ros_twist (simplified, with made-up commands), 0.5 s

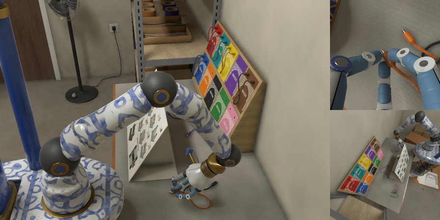R 448 59 66, -60 20 -77, 78 -6 -62, 9, tips 0 -14 146, 12 6 148, -10 5 149. Base. Camera 305 -724 963, 10 81 -57, 99 -13 -1

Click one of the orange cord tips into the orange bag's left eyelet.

twist: {linear: {x: 0.085, y: -0.022, z: 0.102}, angular: {x: 0.29, y: -0.67, z: 1.04}}
gripper: {position: 0.000}
thumb: {thumb_x: 0.000, thumb_y: 0.000, thumb_z: 0.000}
index: {index_x: 0.000, index_y: 0.000, index_z: 0.000}
middle: {middle_x: 0.000, middle_y: 0.000, middle_z: 0.000}
cmd_vel: {linear: {x: 0.000, y: 0.000}, angular: {z: 0.000}}
